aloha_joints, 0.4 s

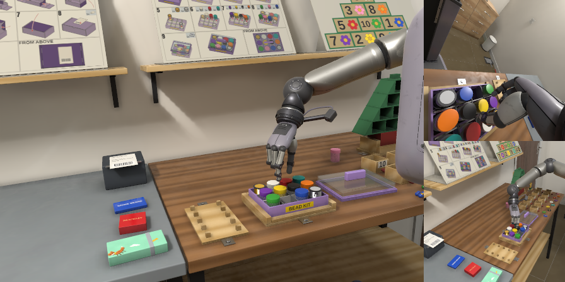R joints 102 46 61 101 -45 -53 -77, 429 -57 87, 0 1 -100, -32 95 1, 25, tips 13 14 104, 13 65 105, 5 37 62, -9 34 55. Torso joints 764. Base. Camera -98 452 367, 83 -50 -26, -53 -84 -7
[1.780, 0.801, 1.061, 1.760, -0.794, -0.925, -1.347, 0.31, 0.013, 0.014, 0.104, 0.013, 0.065, 0.105, 0.005, 0.037, 0.062, -0.009, 0.034, 0.055, 0.764, 0.000, 0.000, 0.000]

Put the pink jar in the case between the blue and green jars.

[1.816, 1.017, 1.009, 1.680, -0.795, -0.925, -1.305, 0.31, 0.013, 0.013, 0.104, 0.013, 0.065, 0.105, 0.005, 0.037, 0.062, -0.009, 0.034, 0.055, 0.765, 0.000, 0.000, 0.000]
